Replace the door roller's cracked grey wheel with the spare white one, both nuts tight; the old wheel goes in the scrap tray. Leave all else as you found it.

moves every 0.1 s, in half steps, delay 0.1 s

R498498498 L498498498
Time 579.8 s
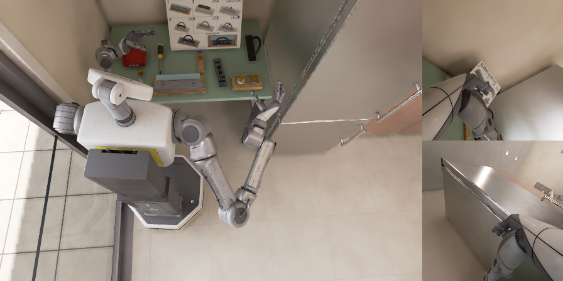C570 R566746405480486597592463514104t509490633i525612635m507613635r489613631e529776273 L429750474598488485485494401104t509510633i525388635m506387635r489387631e377815390

Li499500500m500502500
Li497500500m499521498r500511501
Li494500500m499547484r499545493
Li493500500m500558458r499563468
Lm501542454r500554443
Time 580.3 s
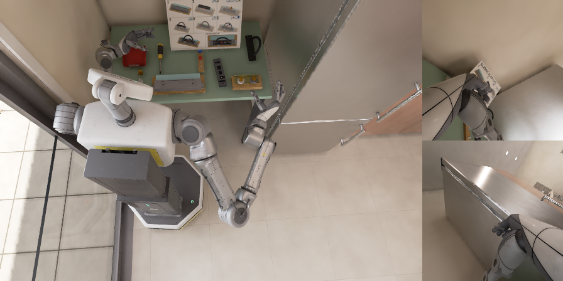C570 R566746405480486597592463514104t509490633i525612635m507613635r489613631e529776273 L429750474598488485485494401088t509510633i520388635m505424626r488418629e377815390

Li497500500m501518467r501525449
Lr501505473
Lm500501493r501499492
Lm500500495
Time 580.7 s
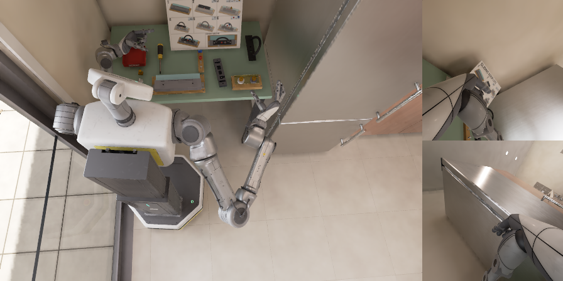C570 R566746405480487597592463514104t509490633i525612635m507613635r489613631e529776273 L429750474598488486485494401073t509510633i516388634m506453584r489457572e377815390

R496494497 L496496497
R496486497e500488500 L496488497e500488500
R498474498e502474500 L498474498e500474500
R498462498e502462500 L498462498e500462498
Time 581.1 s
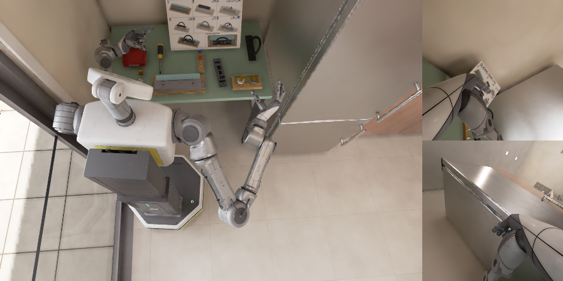C570 R566744405480486597592463514104t509490633i525612635m507613635r489613631e529775273 L429748474598488485485494401073t509510633i516388634m506453580r489456572e377814390

R498454498e500460502 L498454498e500458502
R496444497e499462504 L496444497e501454506
R496448499e500462502 L498448498e501456506
R496454499e500460502 L498456500e500458502
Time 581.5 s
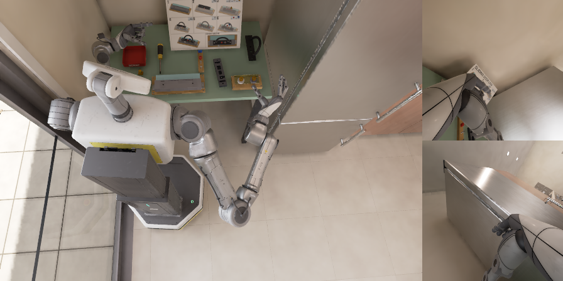C570 R566734405480487597592463514104t509490633i525612635m507613635r489613631e529767273 L429738474598488486485494401073t509510633i516388634m506453580r489456572e377806391

R498456498e500458500 L498458500e500458500
R498454498e500458500 L496456497e500458500
R498454498e500458500 L496454497e500458500
R496454497e500458500 L498454498e500456500
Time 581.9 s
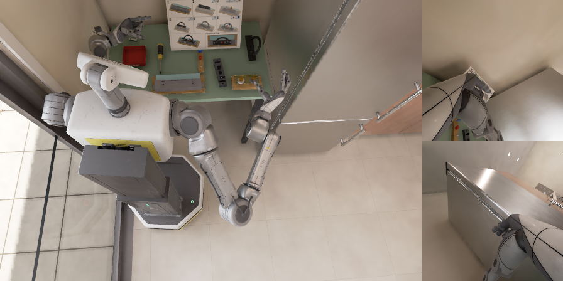C570 R566724405480487597592463514104t509490633i525612635m507613635r489613631e529757274 L429728474598488486485494401073t509510633i516388634m506453580r489456572e377794391

R496458497e500456500 L498458498e502458498
R496458497e500458500 L498458498e502458498
R498456498e502458500 L496458497e500458498
R498456498e502458500 L496456497e500458500
